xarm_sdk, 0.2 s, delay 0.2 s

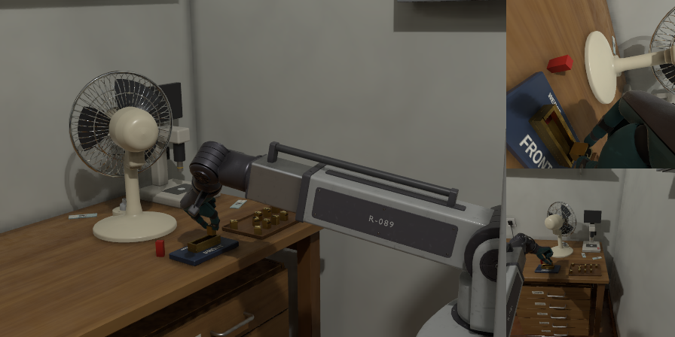R 697 36 63, -4 -55 -83, 100 -2 -3, 0, tips 14 36 122, 16 64 123, 6 34 78, -8 29 70, -17 31 63. Camera -311 1101 557, 62 -75 -24, -78 -63 -3
arm.set_servo_cartesian([697.1, 36.1, 62.9, -177.6, 33.3, 90.3])
arm.set_gripper_position(0)
arm.move_thumb(13.7, 35.9, 121.7)
arm.move_index(15.6, 64.4, 122.6)
arm.move_middle(6.4, 34.0, 77.8)
arm.move_ring(-7.8, 29.5, 70.3)
arm.move_little(-17.2, 30.7, 62.8)

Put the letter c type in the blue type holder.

arm.set_servo_cartesian([696.9, 34.6, 57.0, -177.1, 33.5, 90.6])
arm.move_thumb(14.5, 40.5, 120.4)
arm.move_index(16.0, 60.4, 122.3)
arm.move_middle(6.4, 34.0, 77.7)
arm.move_ring(-8.1, 29.5, 69.2)
arm.move_little(-16.4, 30.9, 64.0)
